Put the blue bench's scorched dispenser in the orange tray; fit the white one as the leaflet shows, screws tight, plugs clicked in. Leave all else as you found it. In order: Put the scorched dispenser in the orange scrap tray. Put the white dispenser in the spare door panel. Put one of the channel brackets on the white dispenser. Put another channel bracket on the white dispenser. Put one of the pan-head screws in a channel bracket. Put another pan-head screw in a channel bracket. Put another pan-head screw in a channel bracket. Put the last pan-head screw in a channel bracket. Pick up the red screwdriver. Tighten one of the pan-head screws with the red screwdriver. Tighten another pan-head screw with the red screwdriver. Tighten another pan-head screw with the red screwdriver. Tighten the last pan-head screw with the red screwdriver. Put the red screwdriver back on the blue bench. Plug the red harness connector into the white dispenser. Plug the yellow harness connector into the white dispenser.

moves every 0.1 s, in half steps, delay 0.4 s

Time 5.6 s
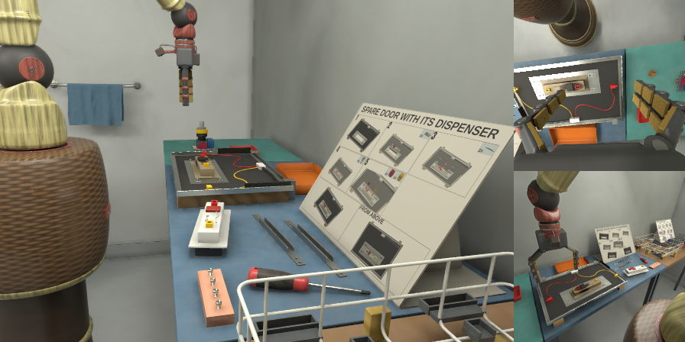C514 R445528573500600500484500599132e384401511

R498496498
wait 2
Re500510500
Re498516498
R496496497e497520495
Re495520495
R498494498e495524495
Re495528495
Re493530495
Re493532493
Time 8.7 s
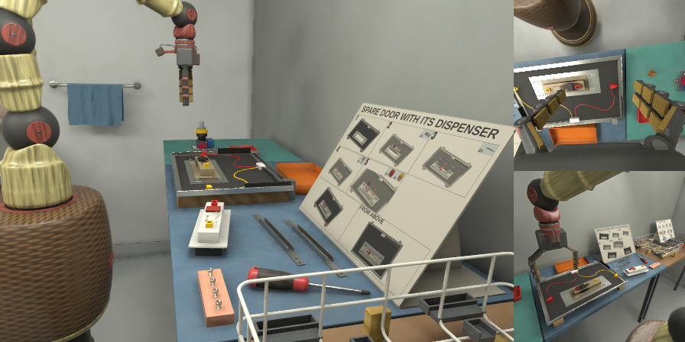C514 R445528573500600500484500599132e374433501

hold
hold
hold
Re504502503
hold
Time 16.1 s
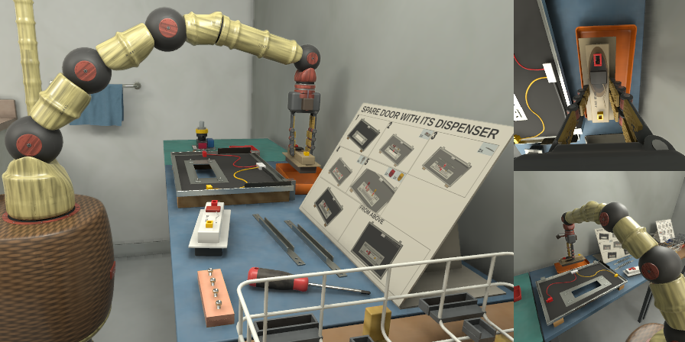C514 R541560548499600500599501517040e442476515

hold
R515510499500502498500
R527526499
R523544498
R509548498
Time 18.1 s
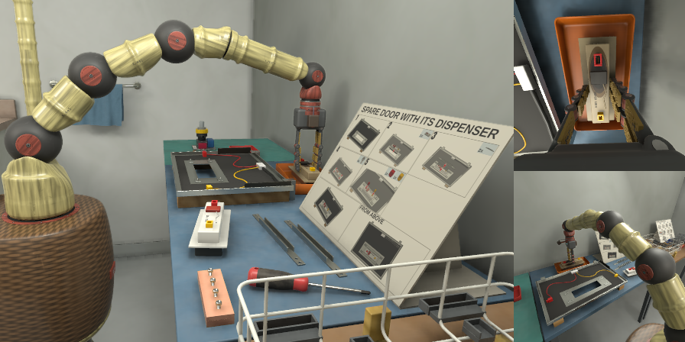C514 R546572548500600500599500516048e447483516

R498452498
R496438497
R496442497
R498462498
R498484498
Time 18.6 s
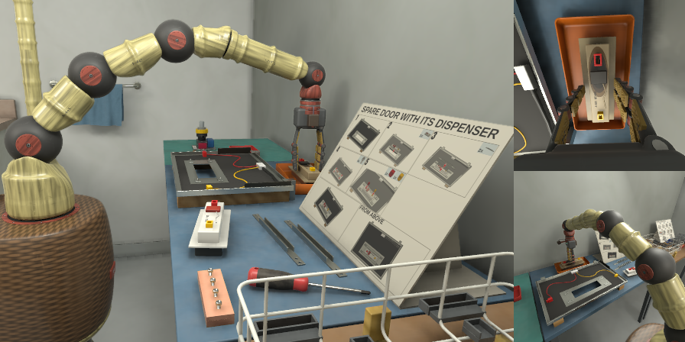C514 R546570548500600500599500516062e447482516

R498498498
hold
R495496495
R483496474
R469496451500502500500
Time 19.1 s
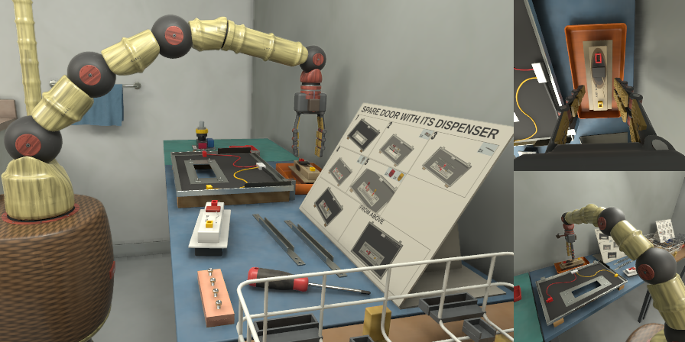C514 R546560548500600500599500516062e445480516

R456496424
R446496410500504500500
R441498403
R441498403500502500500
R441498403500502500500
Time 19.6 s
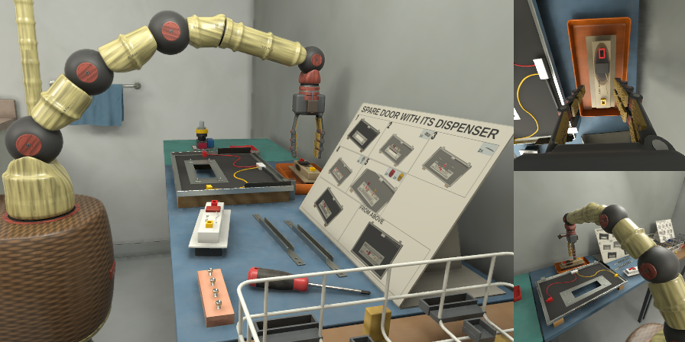C514 R543560544500600500599500516062e442476513

R441498403500504502500
R442498401
R442498401
R441498403498502500500
R441498403498504500500
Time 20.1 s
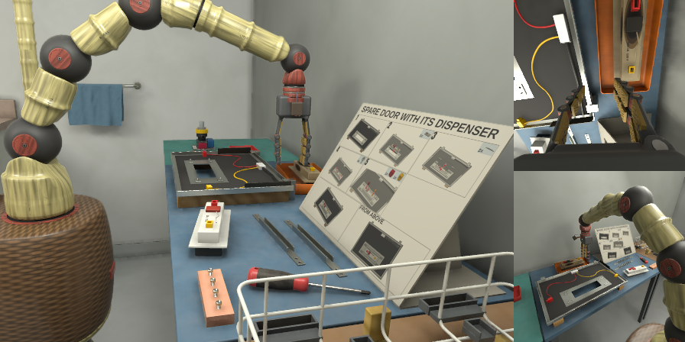C514 R529561520501600501599499513062e429462501

R441498403
R443498403500504502500
R441498403
R441498403
R441498403498502502500
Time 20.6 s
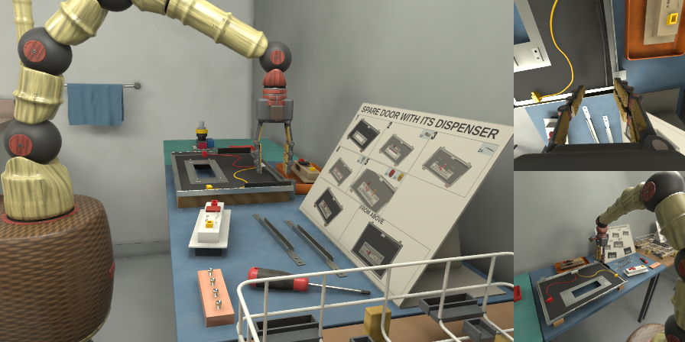C514 R514561496501600501599499511062e416454491

R441500405498504502500
R441500405
R443498405498502500500
R443498403498504500500
R443498407
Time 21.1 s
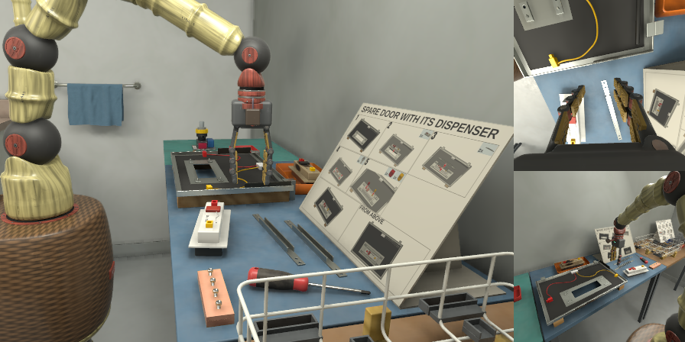C514 R500561471501600501600499508062e405449483

R452498421
R462498442498502502500
R479498470
R492496490
hold
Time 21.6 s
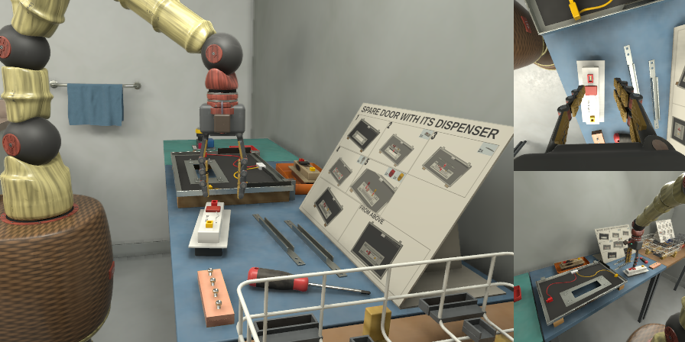C514 R485562446501600501600499505062e396447477

hold
hold
hold
R497496504
R497496506
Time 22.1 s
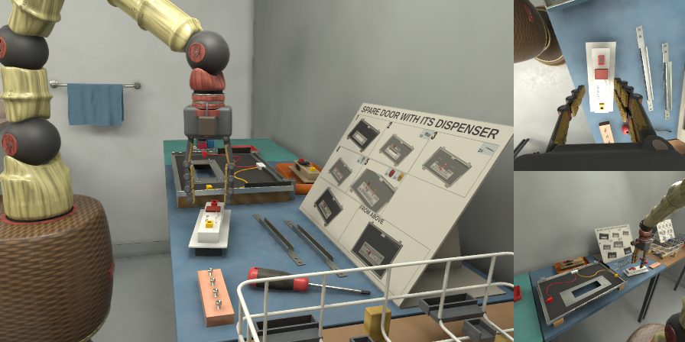C514 R481562438500600500600500504062e394446475

hold
hold
hold
R502518498500502500500
R507540495500504500500
R505552497
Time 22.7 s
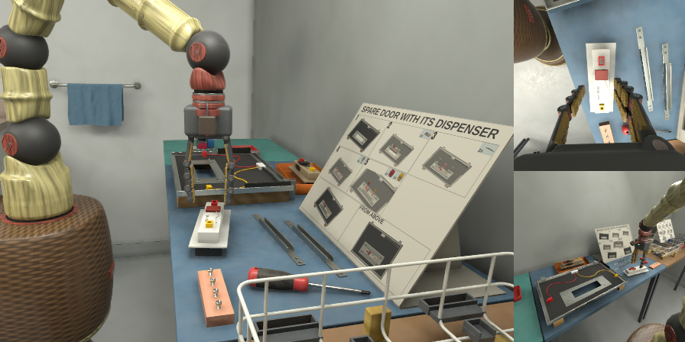C514 R480562439500600500600500504062e394446475

R502542498
R498522502
hold
hold
hold
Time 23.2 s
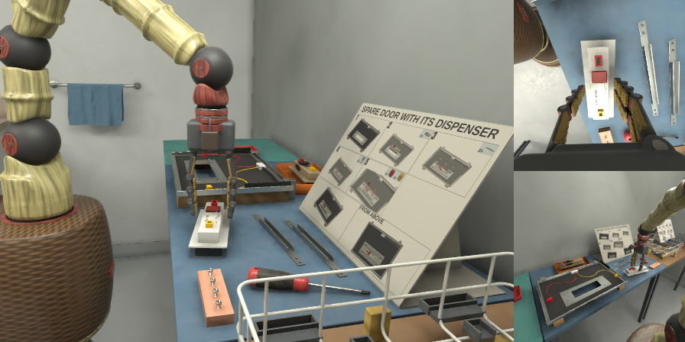C514 R482570438500600500600500503062e398449473

hold
R498498500500500500468
hold
hold
hold
hold
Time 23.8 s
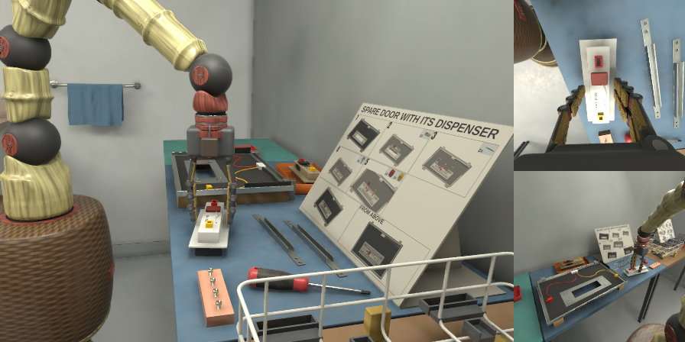C514 R482572438500600500600500503062e399449473

hold
hold
hold
hold
hold
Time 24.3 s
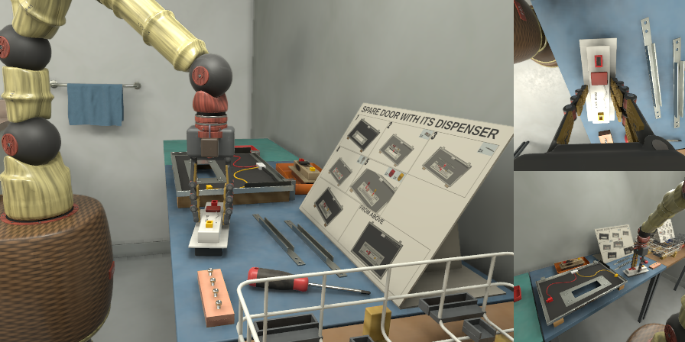C514 R482572438500600500600500503044e399449473

hold
hold
R497486504
R497470504
R496448522
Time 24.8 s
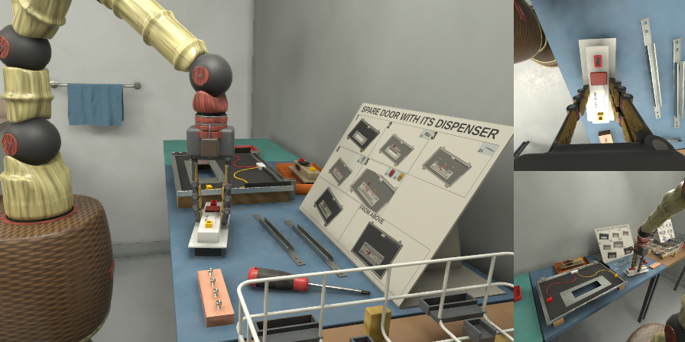C514 R482572438500600500600500503040e399449473

R490434553500498500500
R485426579500494500500
R481426588500494500500
R482432592502494500500
R483440597502494500500
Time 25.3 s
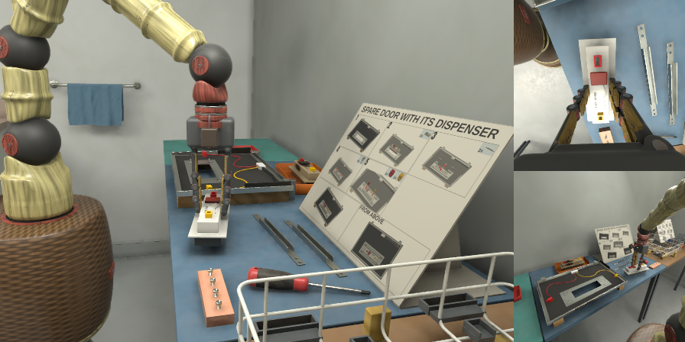C514 R481566441500600500600500503040e397448474

R482456600502494500500
R479474606502494500500
R479488610502492500500
R480494612502492500500
R478496612502492500500
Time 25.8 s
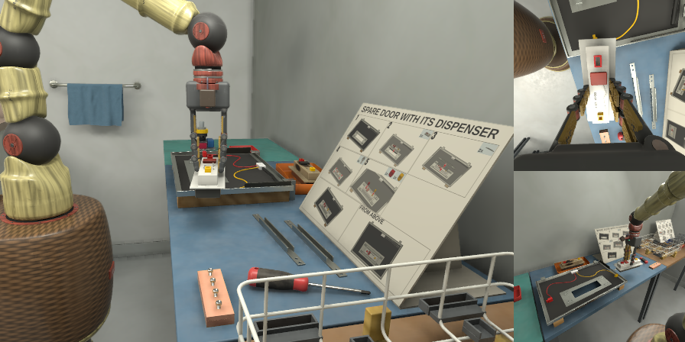C514 R477550464501600499600500508040e383442484

R478498612504494501500
R478498612504494501500
R479500610502494500500
R481506610502492500500
R481516608502492500500
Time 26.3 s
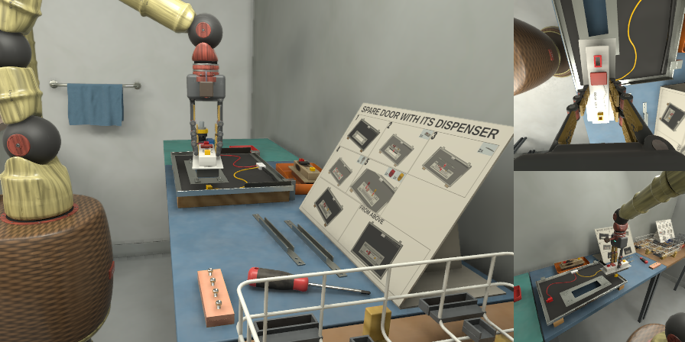C514 R472548492501600499599500515040e375441489

R479526606504492501500
R480532604504494501500
R482532594502494500500
R485526577
R490518549502496500500
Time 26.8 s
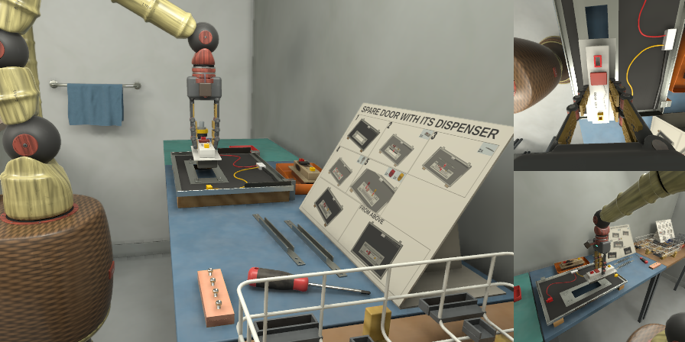C514 R467550520500600499598500521040e374441492

R494506519
hold
hold
hold
hold
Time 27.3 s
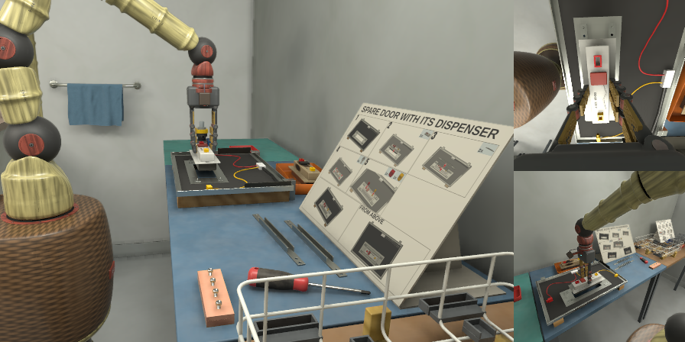C514 R464557540500600499597500525040e379442498

hold
R499498496
hold
hold
hold
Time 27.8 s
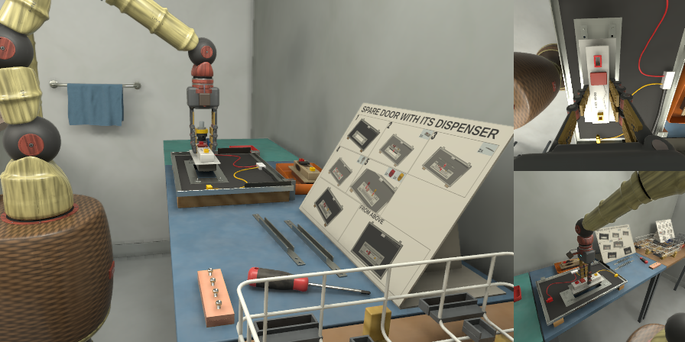C514 R464557540500600500597500525040e379442498

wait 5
R500504498496502499500
R500512500494504499500
R498516500494502499500
R498512500496500497500
R496508497498500498500
R498504498
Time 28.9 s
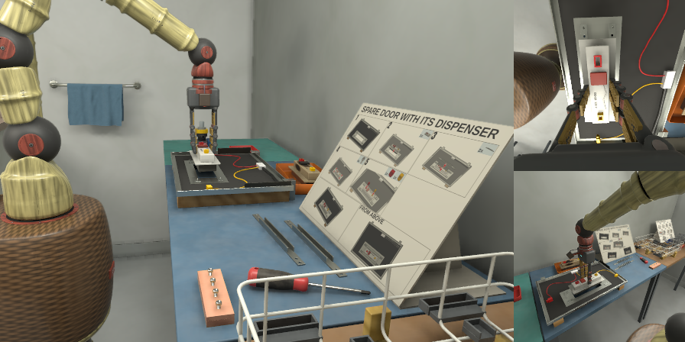C514 R464558539500600499597500525040e380443498

R498500500
R497498504
R498500502504500501500
R498504498506500501500
R499508494508500502500
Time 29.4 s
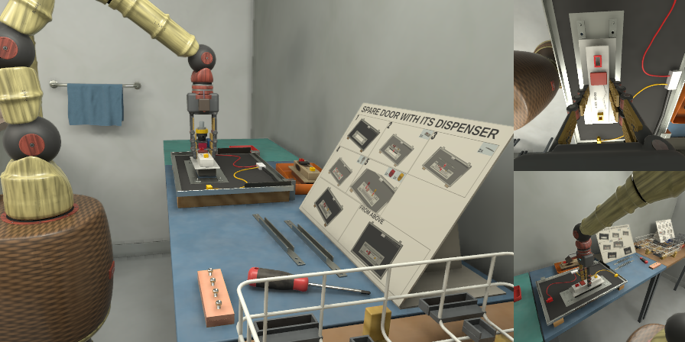C514 R464562540501600496597500523040e382443499

R499510496
R499504496502500500500
hold
hold
R498496498
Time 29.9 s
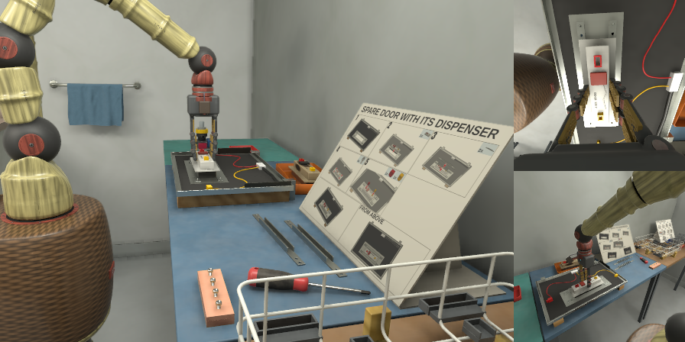C514 R464563540500600499597500523040e382443499

R498498498
R498504498
R498512498
R498514498
R498512498
R498506498
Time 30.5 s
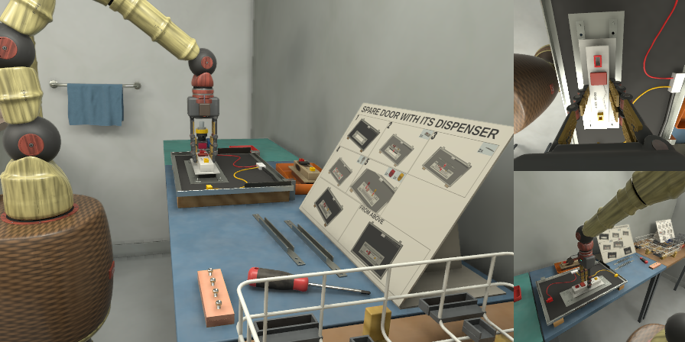C514 R464565540500600500597500523040e382444499

hold
hold
hold
R498500498500500500516
hold
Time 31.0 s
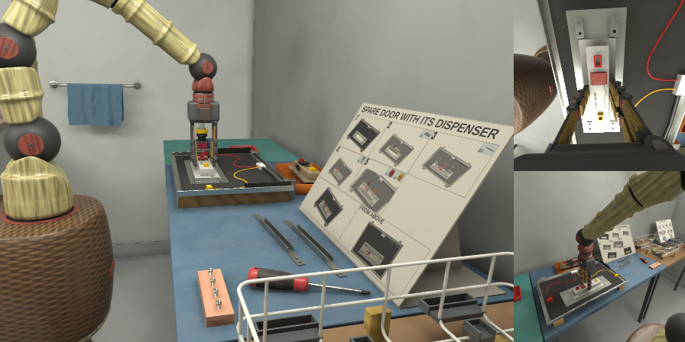C514 R464568540500600500597500524040e384444500

hold
hold
hold
hold
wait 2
R498478498
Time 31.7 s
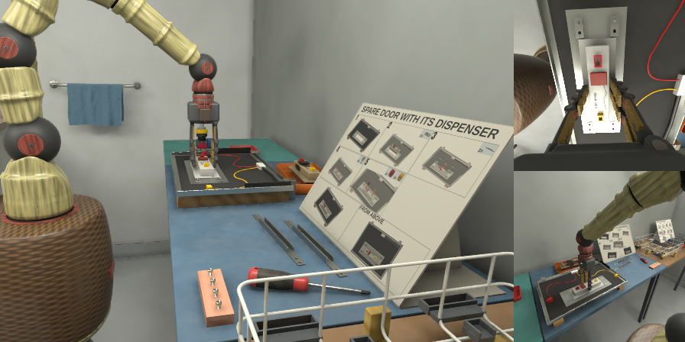C514 R464568540500600500597500524049e384444500

R498444498
R500434498
R498458498
hold
hold
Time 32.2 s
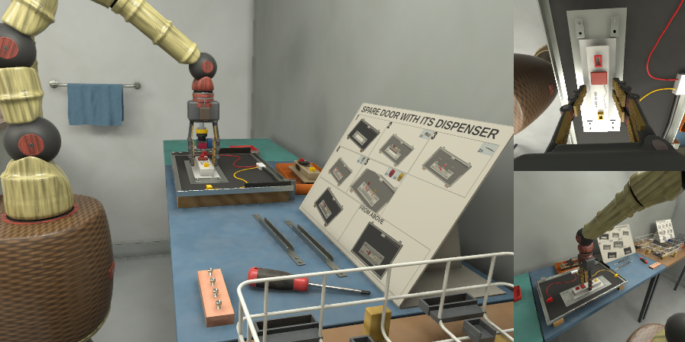C514 R464566540500600500597500524056e384444500

hold
hold
hold
R497496495
hold
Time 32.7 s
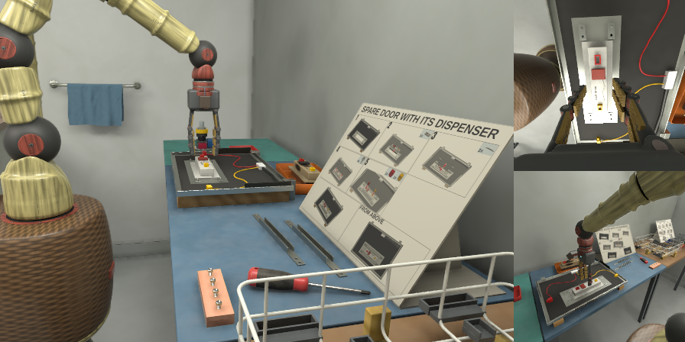C514 R464559540500600500597500524056e381443498

hold
hold
R510484478500500500470
R523470454
R538456430502498500500
R547452415
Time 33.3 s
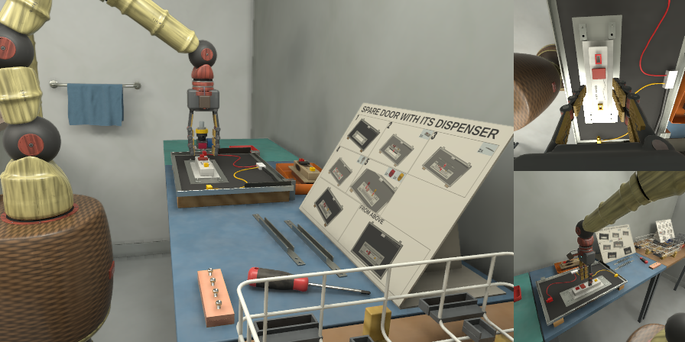C514 R464559539500600500597500524056e380443498

R553458406498496498500
R554470402
R554484401498496500500
R556492399498496500500
R557498397498496500500
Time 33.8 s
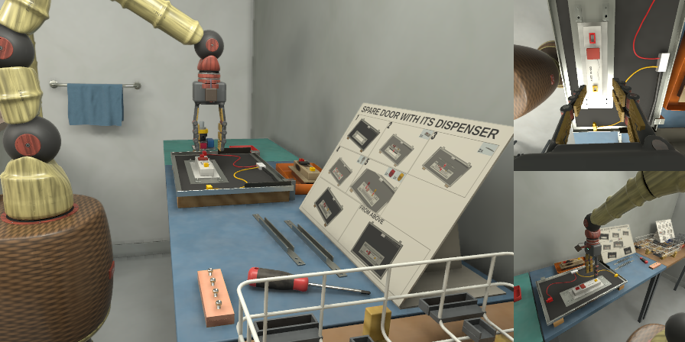C514 R471552527499600501597500524053e380442495

R557500397498496498500
R554508399498496500500
R553522404496496499500
R549548414496496499500
R541572424498496498500
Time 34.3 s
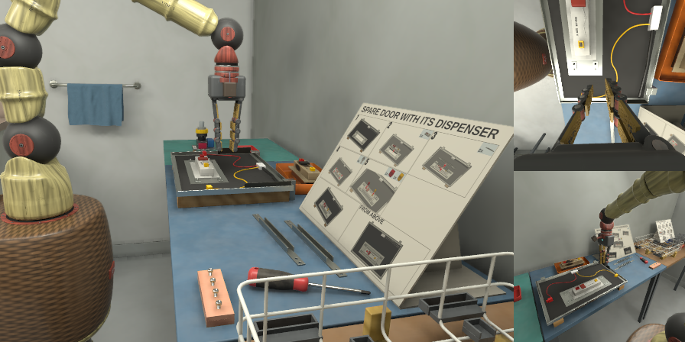C514 R486548502499600501596500528026e388443491

R535586434
R532584439498498498500
R528572448
R522556461498498498500
R510528480
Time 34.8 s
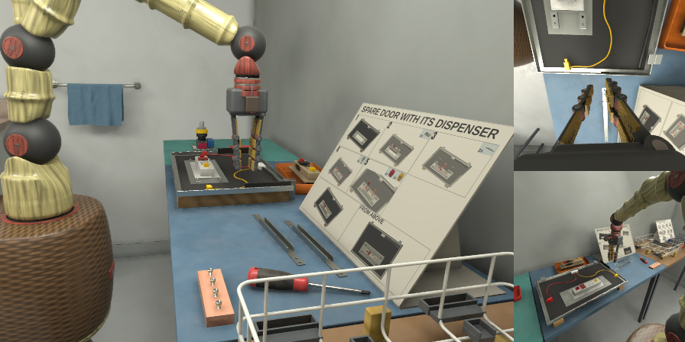C514 R499557479499600501595500531026e403448486

R501508494
hold
hold
hold
hold
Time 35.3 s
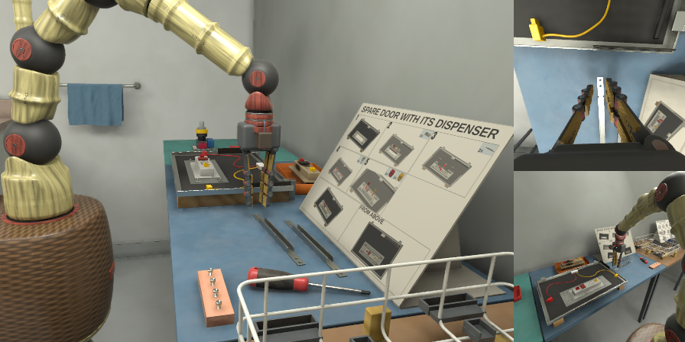C514 R506574467500600501595500532026e414455481

R499498504
hold
R499498504
hold
hold
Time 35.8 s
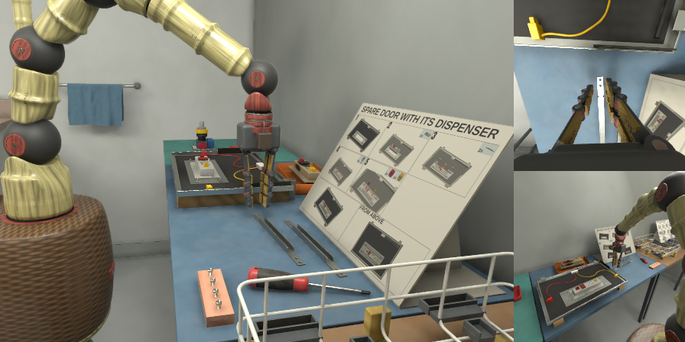C514 R506574467500600501595500532026e414455481

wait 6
R498516500
R498534500
R498540502
R498526502
R498512502
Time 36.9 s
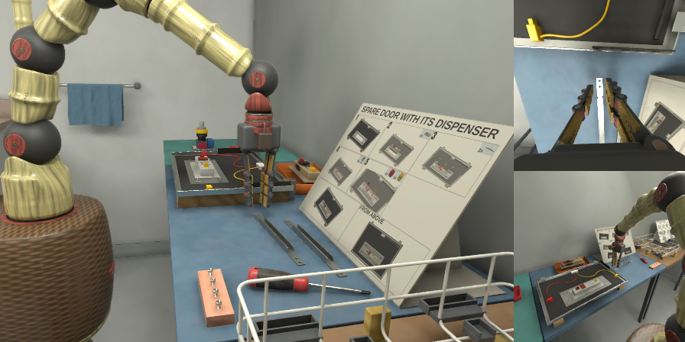C514 R506574468500600501595499532026e414455481

R496500499
hold
R498496500
hold
hold
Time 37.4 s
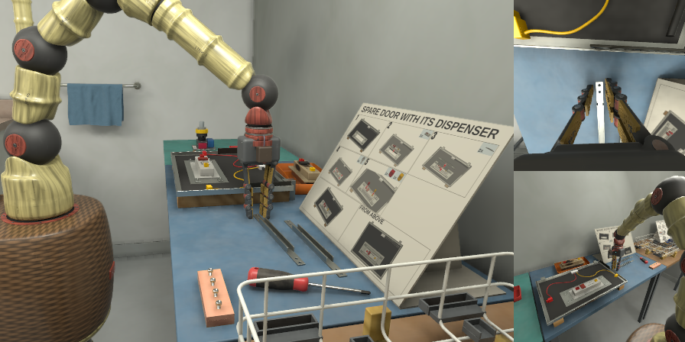C514 R506582468500600501595500532026e417457481

R498500500
R498502500
hold
hold
hold
R498502502500500500474
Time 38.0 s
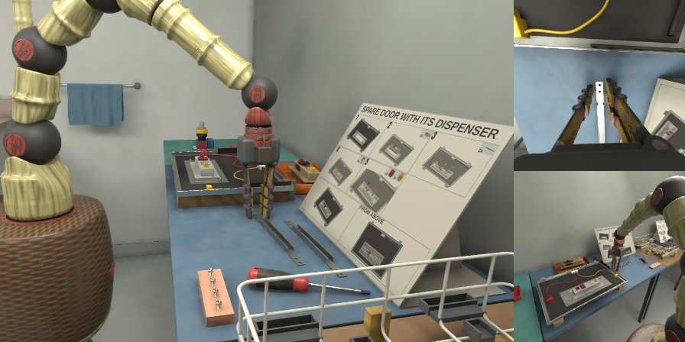C514 R506582468500600501595499532026e417457481

hold
hold
R498502500500500500500
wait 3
R496500501
hold
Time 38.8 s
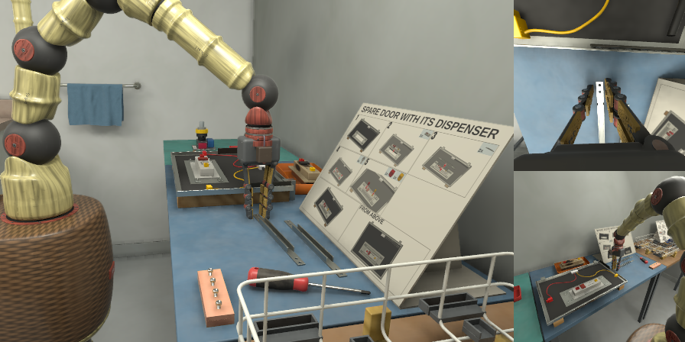C514 R506582468500600500595500532022e418457481

hold
hold
hold
R498492500
R498476500
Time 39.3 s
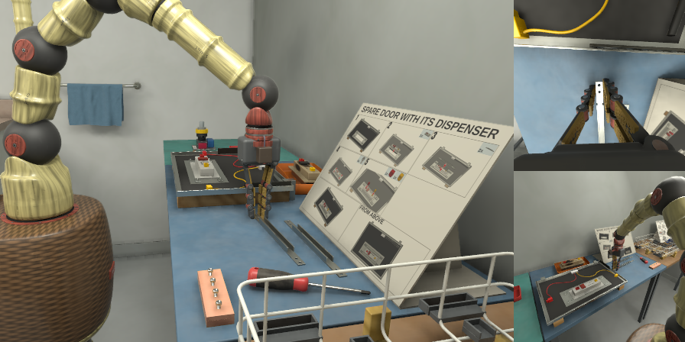C514 R506582468500600500595500532015e418457481

R498460500
R498454500
R498464500
hold
R500492500
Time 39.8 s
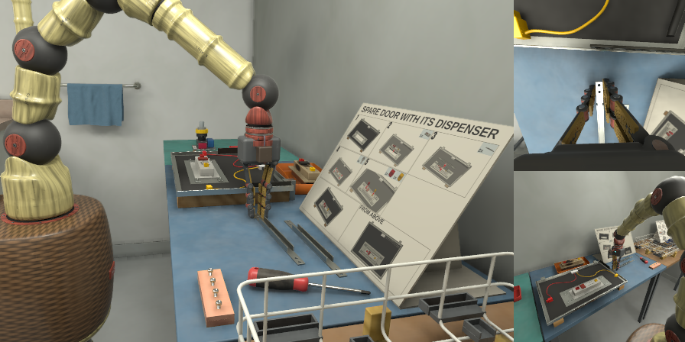C514 R506581468500600501595500532015e417457481

hold
hold
hold
hold
R498496502498500500500
